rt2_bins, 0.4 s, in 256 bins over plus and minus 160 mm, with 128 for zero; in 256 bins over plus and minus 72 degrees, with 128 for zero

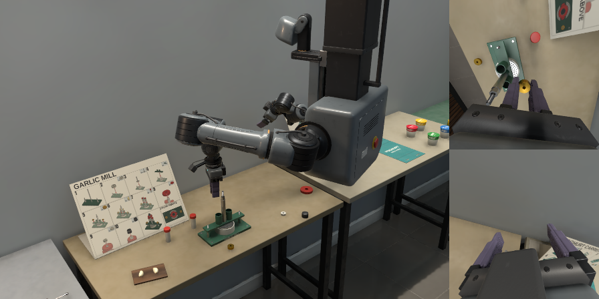R 514 -338 1140, 71 -40 -58, -3 -84 54, 94. L 467 133 982, 1 0 -100, 77 -64 0, 23. Base. Camera -520 1369 1919, 54 -72 -43, -81 -58 -4

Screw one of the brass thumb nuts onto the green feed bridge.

0 128 128 128 128 128 128 0 94 93 136 128 128 109 255 128 128 128
